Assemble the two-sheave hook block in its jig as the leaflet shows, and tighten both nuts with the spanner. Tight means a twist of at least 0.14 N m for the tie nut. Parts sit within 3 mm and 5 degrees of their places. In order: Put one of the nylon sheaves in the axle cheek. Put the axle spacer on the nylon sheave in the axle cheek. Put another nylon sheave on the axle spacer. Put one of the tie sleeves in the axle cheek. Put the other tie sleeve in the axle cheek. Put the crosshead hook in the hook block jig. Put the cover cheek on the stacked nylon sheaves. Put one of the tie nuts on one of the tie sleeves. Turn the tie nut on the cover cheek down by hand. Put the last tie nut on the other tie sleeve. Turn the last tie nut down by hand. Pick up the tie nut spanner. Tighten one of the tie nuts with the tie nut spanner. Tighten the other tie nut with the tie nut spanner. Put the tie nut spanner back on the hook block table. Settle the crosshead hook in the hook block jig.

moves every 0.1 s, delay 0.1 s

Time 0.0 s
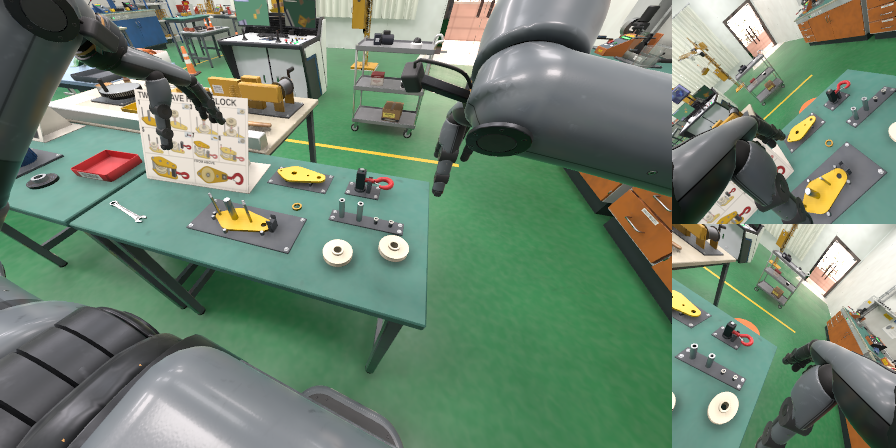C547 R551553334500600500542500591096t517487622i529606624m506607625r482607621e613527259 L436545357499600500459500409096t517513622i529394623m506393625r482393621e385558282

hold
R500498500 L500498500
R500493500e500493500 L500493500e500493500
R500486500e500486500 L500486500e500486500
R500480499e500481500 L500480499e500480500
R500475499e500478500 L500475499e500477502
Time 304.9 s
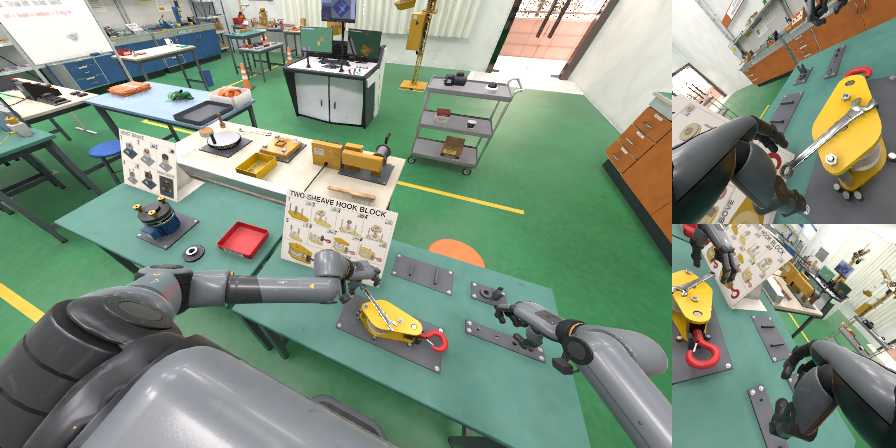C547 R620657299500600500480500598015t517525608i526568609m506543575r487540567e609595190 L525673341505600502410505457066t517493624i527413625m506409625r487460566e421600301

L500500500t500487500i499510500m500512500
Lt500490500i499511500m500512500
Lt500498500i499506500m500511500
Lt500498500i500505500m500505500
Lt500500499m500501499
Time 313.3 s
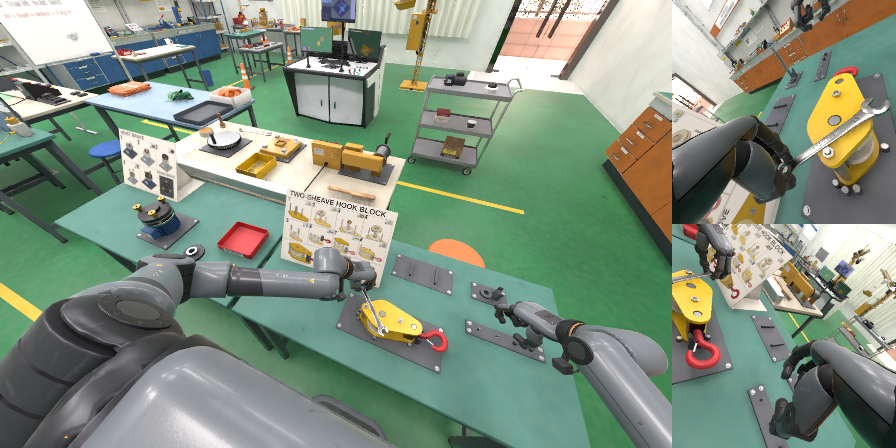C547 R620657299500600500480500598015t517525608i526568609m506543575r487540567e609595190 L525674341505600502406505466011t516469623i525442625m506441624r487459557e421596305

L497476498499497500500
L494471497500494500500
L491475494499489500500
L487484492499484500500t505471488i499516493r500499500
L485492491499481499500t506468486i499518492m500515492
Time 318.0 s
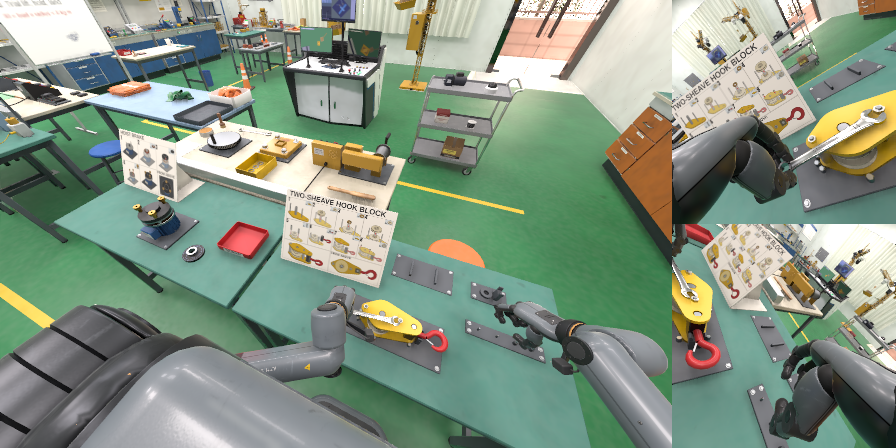C547 R621657299500600500480500598015t517525608i526568609m506543575r487540567e609595190 L511669319506600504480505402010t518468623i525441625m506443623r487462559e418615264

L499500489500493499500
L499499486500491500500
L500499484500489500500
L500500483500487500500
L501500484500488500500e511505486
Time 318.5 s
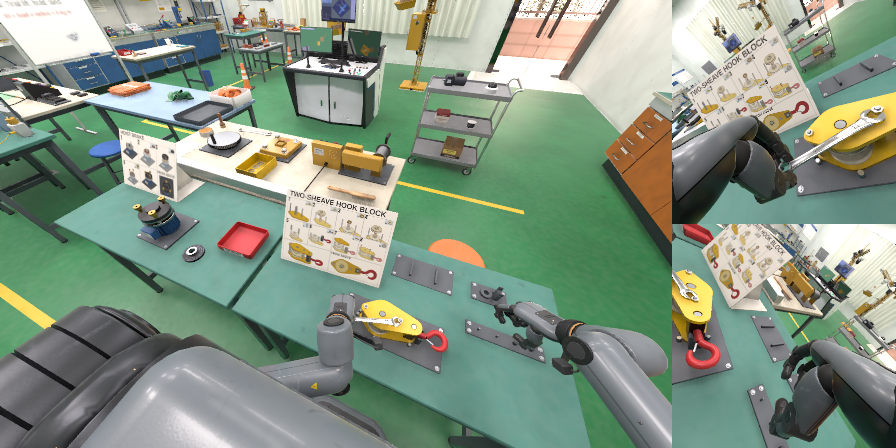C547 R621657299500600500480500598015t517525608i526568609m506543575r487540567e609595190 L511669311505600505498505400010t518468623i525441625m506443623r487462559e422617255

L502500487500491500500
L502500494500495500500
L502500499
hold
hold
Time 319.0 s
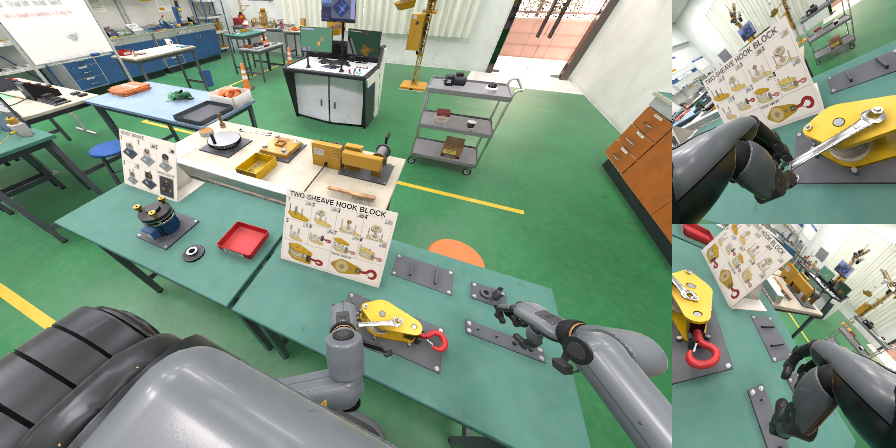C547 R620657299500600500480500598015t517525608i526568609m506543575r487540567e609595190 L511669308505600505507505400010t518468623i525441625m506443623r487462559e425618253

hold
L502500501
L504500501500499500500
L504499502
L504499502
L502500506500504499500
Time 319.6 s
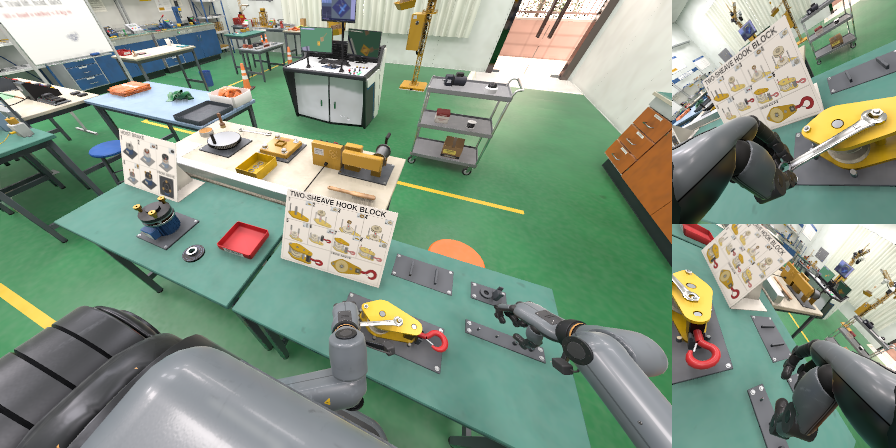C547 R620657299500600500480500598015t517525608i526568609m506543575r487540567e609595190 L513669309504600505507505400010t518468623i525441625m506443623r487462559e427619253

L501500511500508499500
L500500517500513500500
L500499521500516500500
L502499523500518499500
L504500523501518499500e487491529
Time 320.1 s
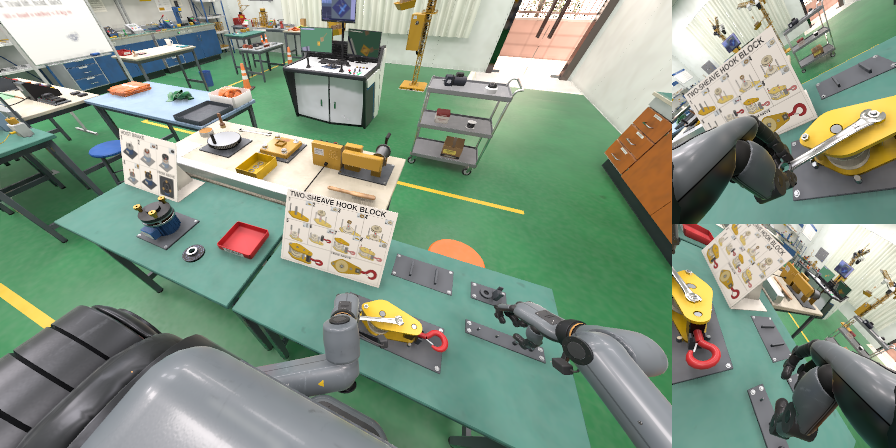C547 R621657299500600500480500598015t517525608i526568609m506543575r487540567e609595190 L514670316505600504486505401010t518468623i525441625m506443623r487462559e422617263

L506499523501518500500
L508499522500518500500
L510499521500518499500
R501500499 L512500520500518499500
L514500520500518500500
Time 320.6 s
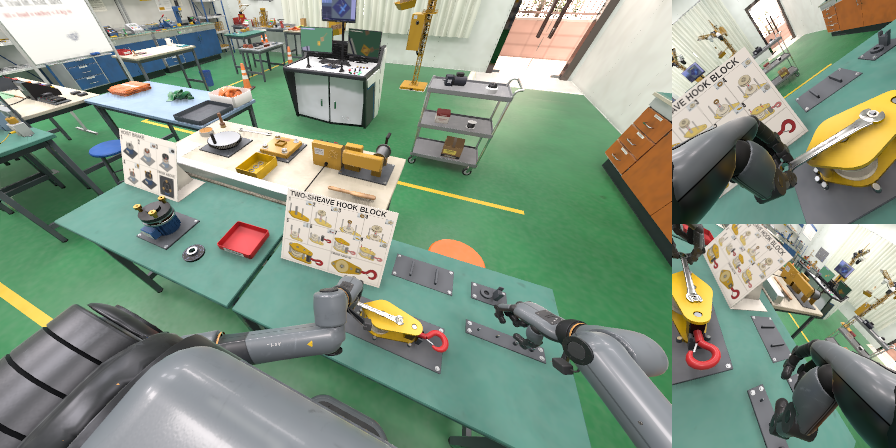C547 R621656299500600500480500598015t517525608i526568609m506543575r487540567e610595190 L517669329507600502455505411010t518468623i525441625m506443623r487462559e419611278

L516499518501518499500
R502501500 L515499515501516499500
L514500511500513499500
L513500507499510499500
L512499505500509499500
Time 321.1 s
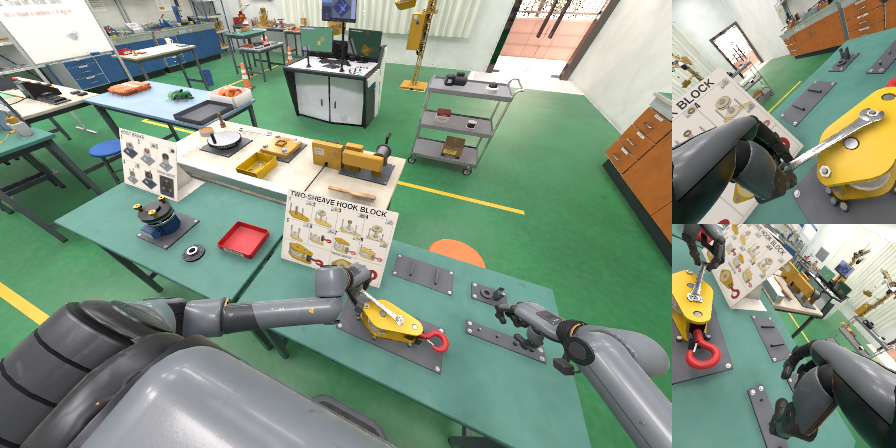C547 R621657299500600500480500598015t517525608i526568609m506543575r487540567e610595189 L523669338507600501432505427010t518468623i525441625m506443623r487462559e420606291

L510499503500507500500
L509500500500505500500
hold
L505500497
hold
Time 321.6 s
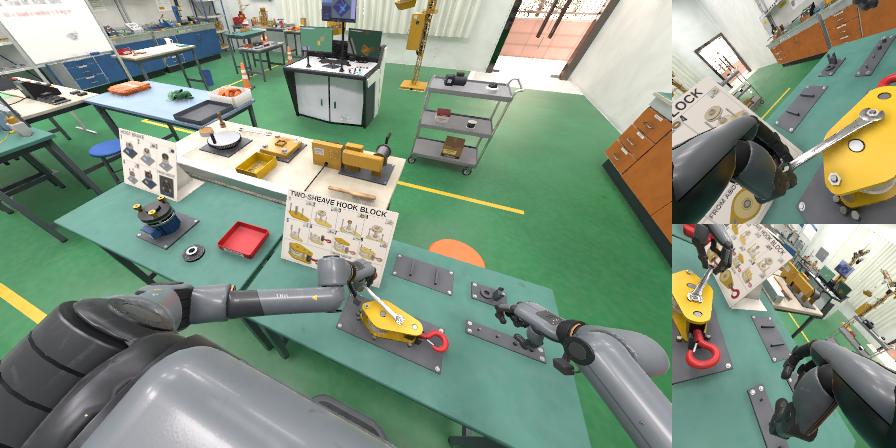C547 R621657299500600500480500598015t517525608i526568609m506543575r487540567e610595189 L525669340506600500426505433010t518468623i525441625m506443623r487462559e421605295

hold
L501499496499499499500
L498499496499497499500
R500500500 L496500495500495499500
L495501494500495500500
L495500496500496500500
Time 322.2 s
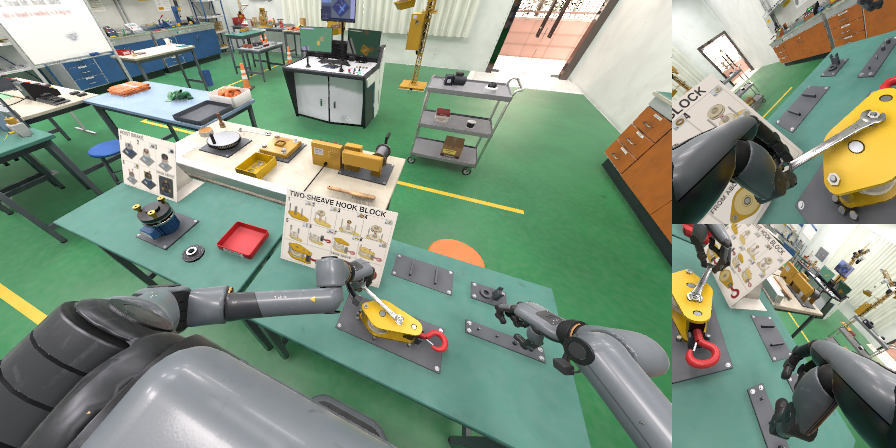C547 R620657299500600500480500598015t517525608i526568609m506543575r487540567e609595190 L523669339507600500429506430010t518468623i525441625m506443623r487462559e419606292

L496500499
L495500502
L494500503
L493499503
L493498503e494493505
